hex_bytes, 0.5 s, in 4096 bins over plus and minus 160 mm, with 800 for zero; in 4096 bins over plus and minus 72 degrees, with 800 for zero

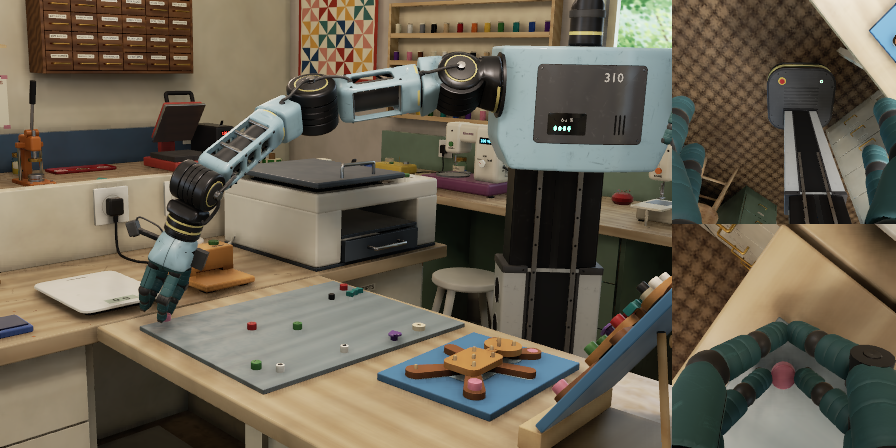R -291 412 1262, -34 94 6, 16 0 99, 0, tips 18 -4 131, 19 9 131, -19 15 131, -19 -16 131. L 567 106 1172, 0 100 0, -100 0 3, 112, tips 19 66 131, 19 -66 131, -19 -66 131, -19 66 131. Base. Camera 455, 0 21 98, 100 -2 0

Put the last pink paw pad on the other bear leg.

32A6694CC7F4804818FFF8007F17FD80080C7FE800800800800800800800800800800800800000800800800800800800800800800800800800800800800
